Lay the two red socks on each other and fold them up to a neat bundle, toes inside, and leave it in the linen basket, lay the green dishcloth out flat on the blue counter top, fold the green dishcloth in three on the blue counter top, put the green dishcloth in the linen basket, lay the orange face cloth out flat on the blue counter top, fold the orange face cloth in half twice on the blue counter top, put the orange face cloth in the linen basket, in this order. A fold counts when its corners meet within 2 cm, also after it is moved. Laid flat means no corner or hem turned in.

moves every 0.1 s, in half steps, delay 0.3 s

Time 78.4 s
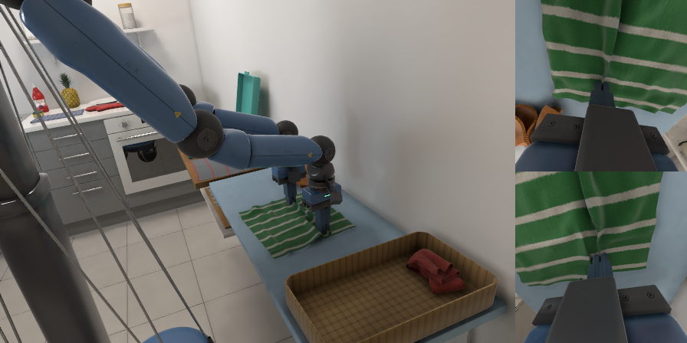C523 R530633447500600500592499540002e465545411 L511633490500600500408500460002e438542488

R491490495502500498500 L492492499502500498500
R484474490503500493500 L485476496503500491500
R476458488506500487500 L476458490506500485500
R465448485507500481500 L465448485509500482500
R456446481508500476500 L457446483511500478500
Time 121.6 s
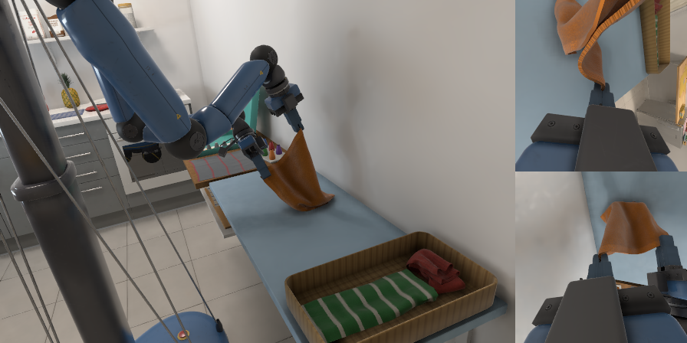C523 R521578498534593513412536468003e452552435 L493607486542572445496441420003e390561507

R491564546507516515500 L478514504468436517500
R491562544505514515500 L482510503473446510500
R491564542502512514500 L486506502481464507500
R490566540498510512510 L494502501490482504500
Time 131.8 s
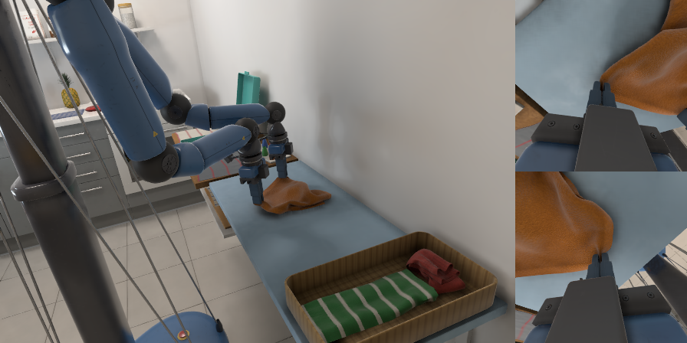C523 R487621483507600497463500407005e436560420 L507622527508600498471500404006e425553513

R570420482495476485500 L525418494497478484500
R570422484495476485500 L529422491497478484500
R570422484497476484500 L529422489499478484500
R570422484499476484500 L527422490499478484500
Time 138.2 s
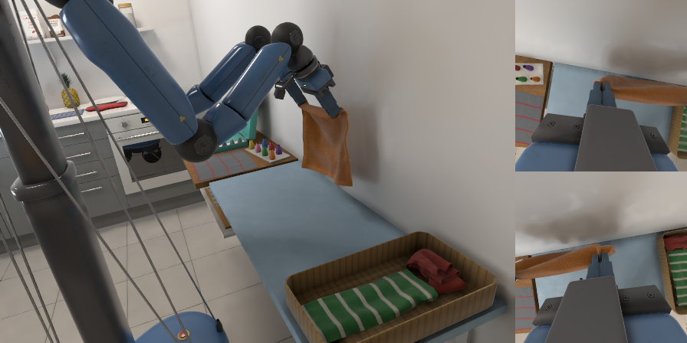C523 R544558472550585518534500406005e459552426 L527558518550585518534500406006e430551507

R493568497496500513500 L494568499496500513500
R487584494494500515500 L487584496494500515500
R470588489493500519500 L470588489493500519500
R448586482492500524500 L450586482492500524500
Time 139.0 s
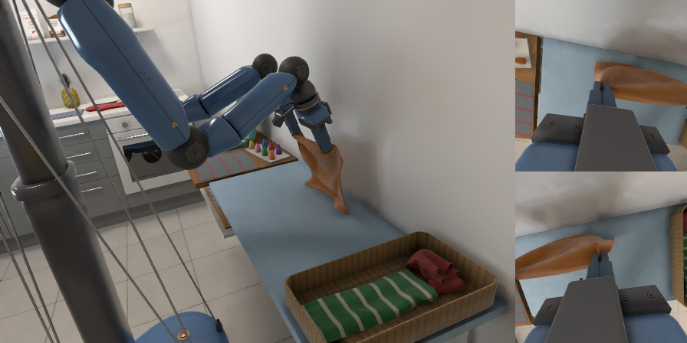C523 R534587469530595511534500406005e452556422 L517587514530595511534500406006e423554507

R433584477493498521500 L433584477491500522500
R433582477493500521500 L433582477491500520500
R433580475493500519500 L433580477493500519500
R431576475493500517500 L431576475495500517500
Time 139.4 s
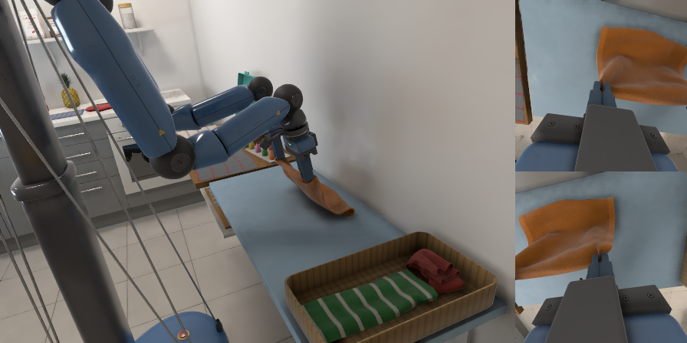C523 R519605463513599505535500406005e445558418 L502605509513599505534500406006e415557506

R429566473496500511500 L429564473496500511500
R424554472499500504500 L424554472497500507500
R425540474500500502500 L425542474
R431530475502500502500 L429532475498500498500
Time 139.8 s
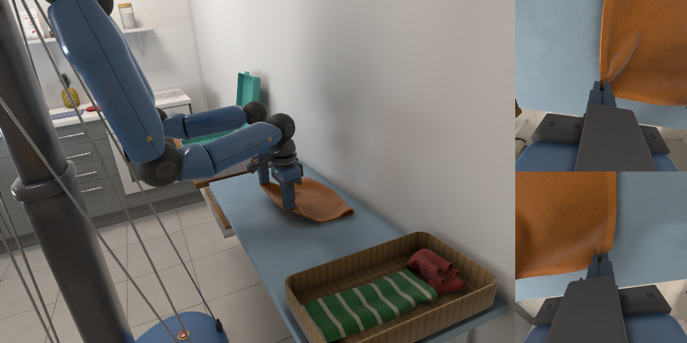C523 R504622457501600500535500406005e437560413 L487622503501600500534500406006e407559506

R442524477504500501500 L440522480496500499500
R452518481504500501504 L452518481496500499510
R470516489502500502500 L470516489498500498503
R487516494502500502515 L485516496498500500514
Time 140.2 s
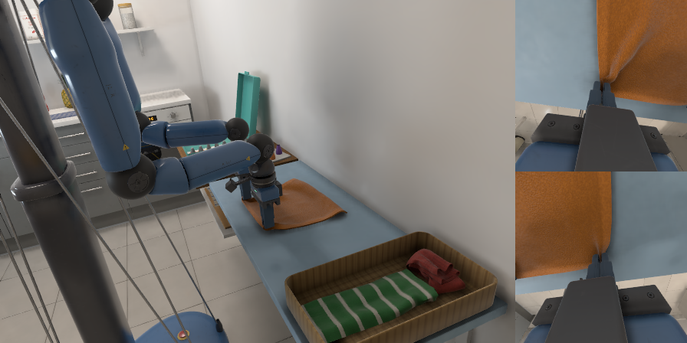C523 R489630452500600502534502406005e425561405 L472630498501600498534498406006e393561506

R497510494 L492512503
R501506492500500502514 L493508507498500502519
R502506488 L494506513
R503506483498500500505 L495506517500500502524
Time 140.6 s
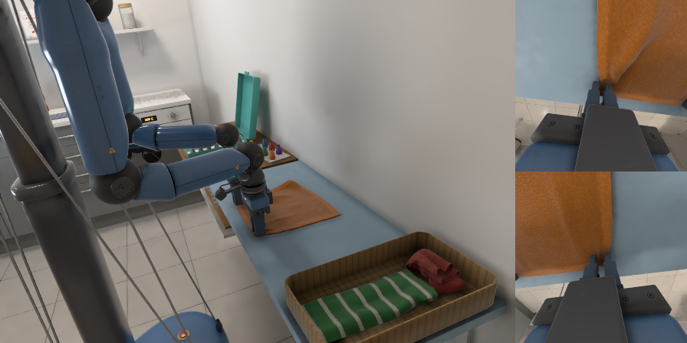C523 R485632450499600504534504406019e421561402 L468632496502600497534496406010e388561506

R505504483 L494504515
R504498487 L496498513502500502500
R505480491496500501500 L498482511504500501500
R508464497496496499503 L505464505505504503509
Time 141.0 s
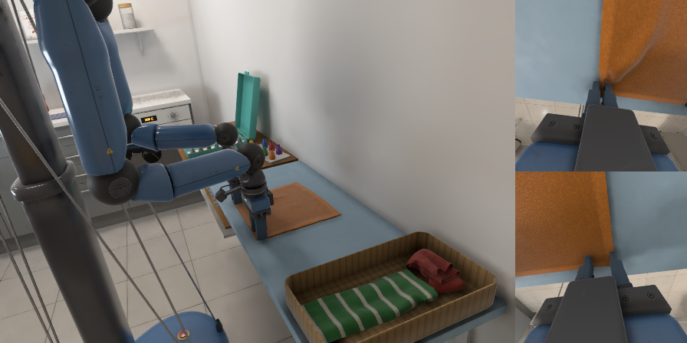C523 R486632448499600503534504406033e420561402 L467632499502600496534496406014e387561507

R522458509496478499500 L521458507504522501500
R539464516496456499505 L541462514504544501505
R559474525498438498500 L560472519502562502500
R570482529500426500506 L573482522500574500505
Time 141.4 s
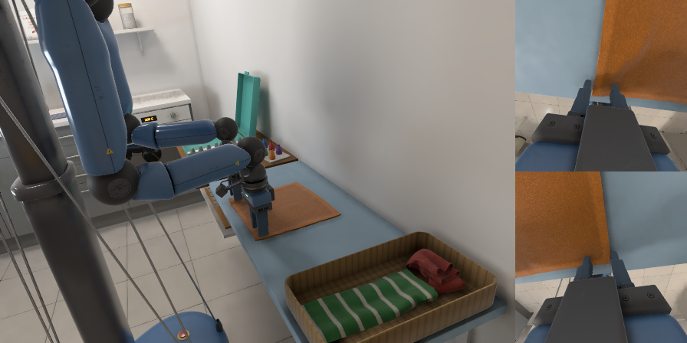C523 R488626447500600501541501409036e421561403 L468626500500600499527499404037e388561506

R574484530500422502500 L577486524500578500500
R574484530500420500505 L577484524500580500505
R572484531500420498500 L575484522500580500500
R570484529500420500505 L573484522500580498506
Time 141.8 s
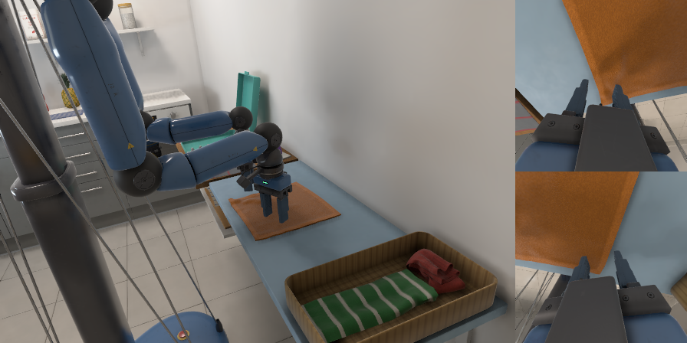C523 R502621453500600500582500442047e434561411 L483621505500600500475499403047e403560506

R572484529500420500500 L575484522500580498500
R570484529500424500503 L573484522502576498500
R557486525500438500500 L558486519502562500500
R539490518500456498500 L540490512500544500500
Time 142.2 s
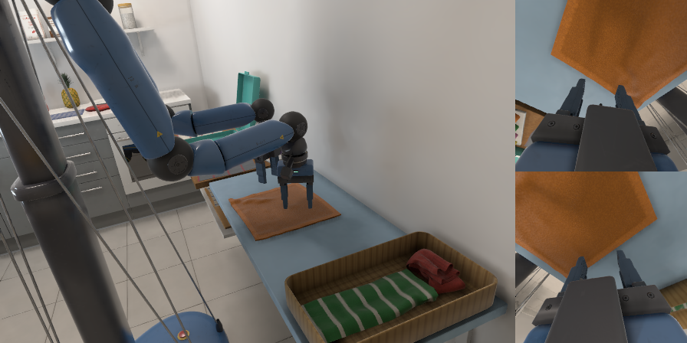C523 R518618460500600500600500500057e449557420 L500618510500600499424499435058e420555508

R519494507502476498500 L521494507500524498500
L504498501500508498503
R498498498500500500500 L496498499500500500500
hold
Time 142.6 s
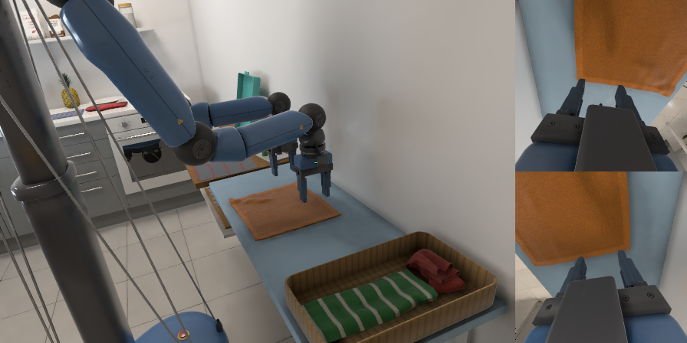C523 R528616464500600500594500535060e458553424 L510616513500600500406500466058e430551509

hold
hold
hold
hold
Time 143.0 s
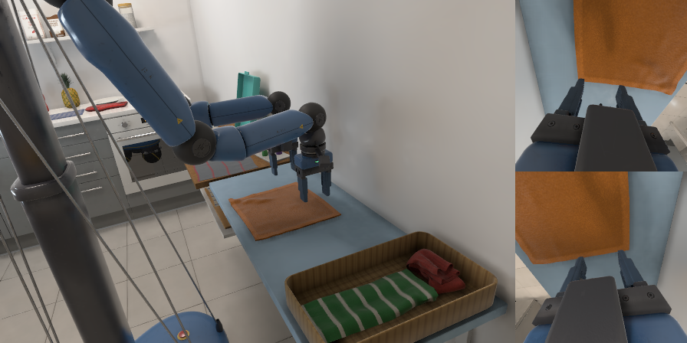C523 R527615464500600500594500535060e458553424 L509615513500600500406500466061e429551509

hold
hold
hold
hold
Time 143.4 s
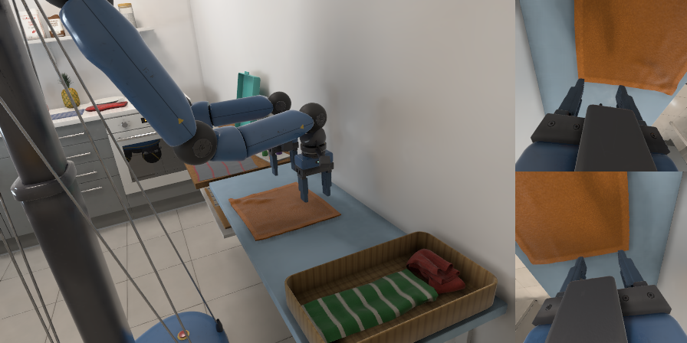C523 R527615464500600500594500535060e458553424 L509616513500600500406500466061e430551509

hold
hold
R513514504500498500491 L507516505500498500491
R530532507500496500476 L516532514500496500476
R544548509500496500500 L528546522500494500500
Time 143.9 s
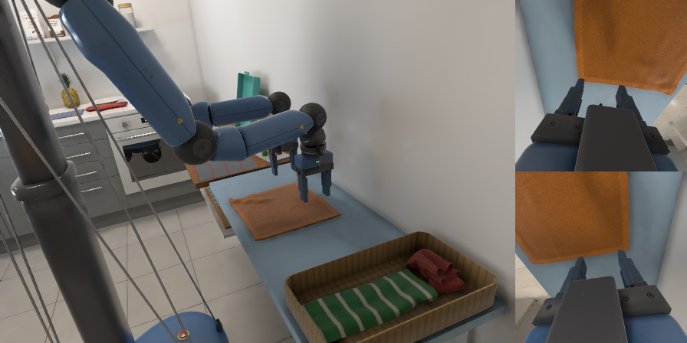C523 R527616464500600500594500535060e458553424 L509616513500600500406500466061e429551509

R550556510500494500471 L534556523500494500470
R542554509500494500500 L527554518500496500500
R527544506 L518544513502496498500
R510530500 L507530507
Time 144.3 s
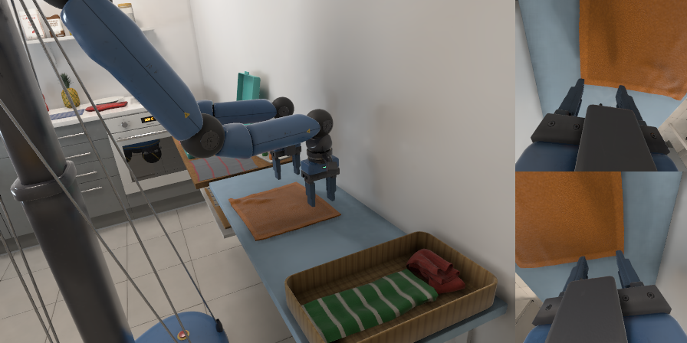C523 R534624465500600500593501537039e468547429 L513624517499600500407499463055e438546511

R500518498502500498489 L498518500500500500489
R496510499 L496512499
R496512499500500500490 L496512499500500500490
R493512497 L491512497
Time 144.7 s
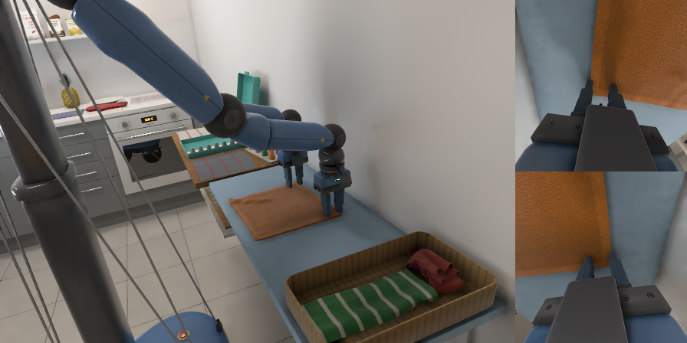C523 R540632467500600500592500539025e475541432 L517632519500600500408500461024e444542512

R491512495498500500494 L489512496500500500496
R487512494 L485512494
R485510492 L485512494
L485510494
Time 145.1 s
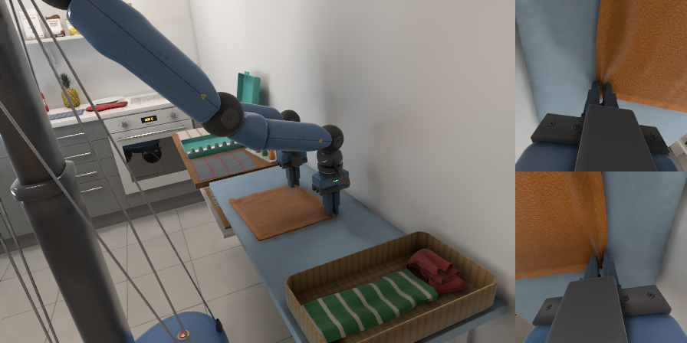C523 R539632466500600500592499539006e474542431 L516632519500600500408500461006e442543512

R489508494 L487508496
R491506495500500502508
hold
hold
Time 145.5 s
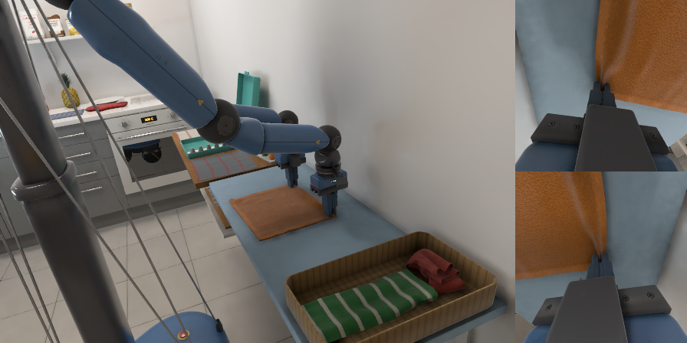C523 R538632466501600500592499539005e471545430 L515632518501600500408501461005e440545511

R493508497498500502500
hold
hold
R487488494500500500500 L485490496
R478468491 L476470492502500500500
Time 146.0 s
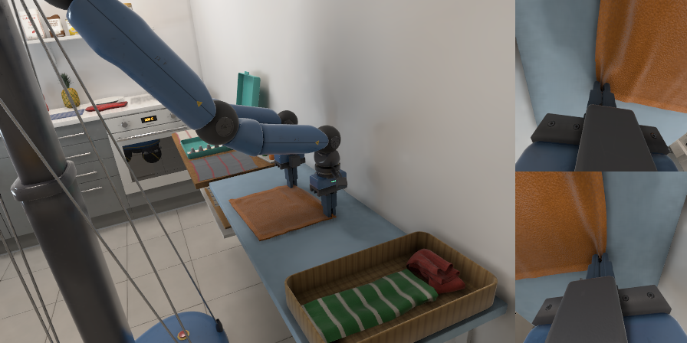C523 R537632466501600500592499540005e471545430 L515632518501600500408501461005e440545511

R470448489503500493500 L470448489503500493500
R459434484504500489500 L459434484504500489500
R442434477506500487500 L444434479506502487500
R431438475506502485500 L431440475508502485500
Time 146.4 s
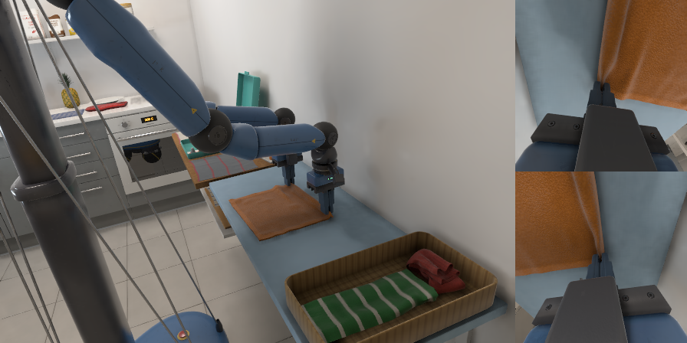C523 R534626464503600501592497540005e463551426 L511626517503600501408503461005e431551510

R422454472507502483500 L424454472507500483500
R420470469509500480500 L420468471507500481500
R428484471507500483500 L429482475507500483500
R446494479504500487500 L446494480506500487500
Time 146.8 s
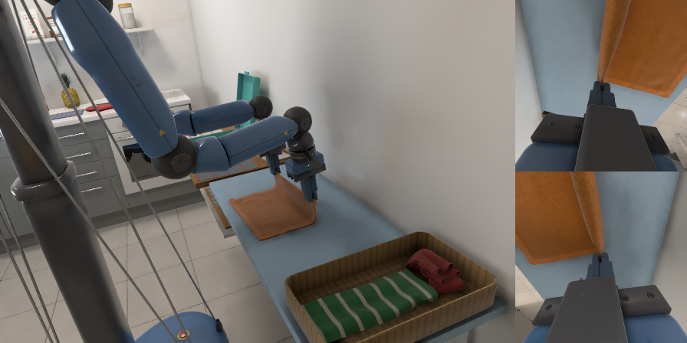C523 R520613459515599506591484538005e442559415 L497613511515599506409516462005e409559507

R470500489503500493500 L470500489503500493500
hold
L500502500
R502502500
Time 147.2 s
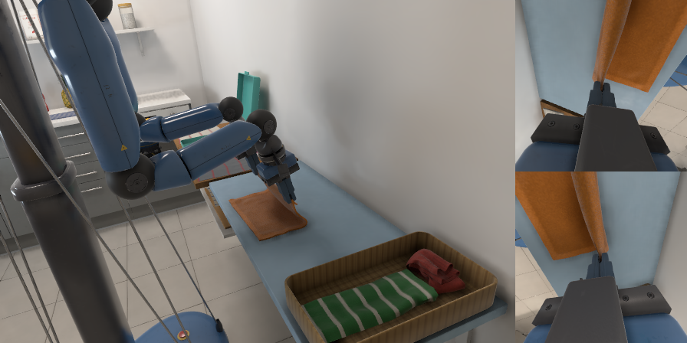C523 R508611454525596511589473537005e426561406 L485611507525596510411527463005e392561506

hold
hold
R498498498500500498500
hold
